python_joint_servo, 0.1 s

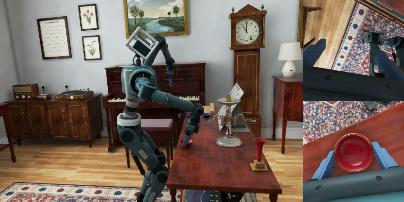R joints 84 90 -108 100 -83 83 31, 279 -475 36, -31 14 -94, 40 92 1, 74. L joints 153 -16 132 127 40 53 -72, 299 379 244, 0 -1 -100, -6 -100 1, 110. Torso joints 387. Base. Camera 50 -1879 592, 3 98 -21, 100 -4 -6
right.servo_j([1.475, 1.562, -1.893, 1.743, -1.444, 1.449, 0.548])
right.gripper.move(0.074)
left.servo_j([2.668, -0.285, 2.304, 2.224, 0.697, 0.921, -1.263])
left.gripper.move(0.110)
torso.move(0.387)
base.move(0.000, 0.000, 0.000)

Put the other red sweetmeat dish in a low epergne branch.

right.servo_j([1.489, 1.572, -1.874, 1.746, -1.437, 1.480, 0.561])
right.gripper.move(0.067)
